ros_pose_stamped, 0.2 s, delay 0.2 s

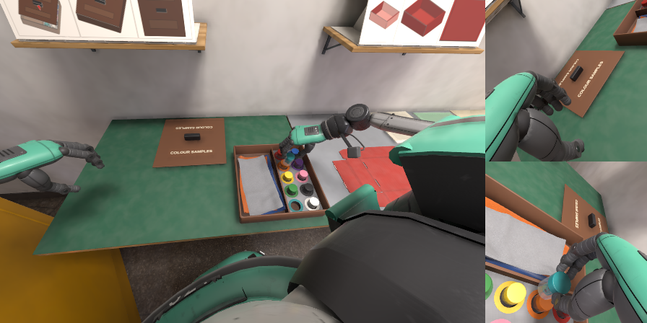R 330 -387 126, 14 6 -99, 60 79 13, 24, tips 14 26 124, 24 66 125, 6 64 125, -10 43 56, -22 42 51. L 455 163 227, 13 -20 -97, -54 81 -24, 50, tips 15 -14 124, 21 -79 126, 4 -79 125, -13 -79 122, -28 -82 109. Base. Head -30 48. Camera 107 -39 560, 51 -33 -79, -50 -87 5
right_pose: {position: {x: 0.3297, y: -0.3867, z: 0.1261}, orientation: {x: 0.318, y: 0.945, z: 0.049, w: 0.058}}
right_gripper: {position: 0.0244}
right_thumb: {thumb_x: 0.0144, thumb_y: 0.0255, thumb_z: 0.1243}
right_index: {index_x: 0.0243, index_y: 0.0656, index_z: 0.1252}
right_middle: {middle_x: 0.0062, middle_y: 0.0643, middle_z: 0.1246}
right_ring: {ring_x: -0.0098, ring_y: 0.0425, ring_z: 0.0558}
right_little: {little_x: -0.0217, little_y: 0.0416, little_z: 0.0508}
left_pose: {position: {x: 0.4547, y: 0.1627, z: 0.2271}, orientation: {x: -0.285, y: 0.951, z: -0.115, w: 0.033}}
left_gripper: {position: 0.0501}
left_thumb: {thumb_x: 0.0146, thumb_y: -0.0142, thumb_z: 0.1242}
left_index: {index_x: 0.0207, index_y: -0.0794, index_z: 0.1256}
left_middle: {middle_x: 0.0037, middle_y: -0.0791, middle_z: 0.1253}
left_ring: {ring_x: -0.0129, ring_y: -0.0795, ring_z: 0.1220}
left_little: {little_x: -0.0277, little_y: -0.0815, little_z: 0.1093}
base: {forward: 0.0000, left: 0.0000, turn_left: 0.000}
head: {pan: -0.522, tilt: 0.838}

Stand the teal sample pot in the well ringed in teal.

right_pose: {position: {x: 0.2589, y: -0.3607, z: 0.1202}, orientation: {x: 0.247, y: 0.966, z: 0.052, w: 0.052}}
right_gripper: {position: 0.0096}
right_thumb: {thumb_x: 0.0159, thumb_y: 0.0371, thumb_z: 0.1216}
right_index: {index_x: 0.0223, index_y: 0.0586, index_z: 0.1233}
right_middle: {middle_x: 0.0060, middle_y: 0.0608, middle_z: 0.1240}
right_ring: {ring_x: -0.0100, ring_y: 0.0419, ring_z: 0.0561}
right_little: {little_x: -0.0211, little_y: 0.0415, little_z: 0.0510}
left_pose: {position: {x: 0.4548, y: 0.1627, z: 0.2273}, orientation: {x: -0.286, y: 0.951, z: -0.115, w: 0.033}}
left_gripper: {position: 0.0504}
left_thumb: {thumb_x: 0.0147, thumb_y: -0.0139, thumb_z: 0.1242}
left_index: {index_x: 0.0207, index_y: -0.0796, index_z: 0.1256}
left_middle: {middle_x: 0.0037, middle_y: -0.0792, middle_z: 0.1253}
left_ring: {ring_x: -0.0129, ring_y: -0.0796, ring_z: 0.1220}
left_little: {little_x: -0.0277, little_y: -0.0817, little_z: 0.1093}
base: {forward: 0.0001, left: 0.0001, turn_left: 0.001}
head: {pan: -0.519, tilt: 0.838}
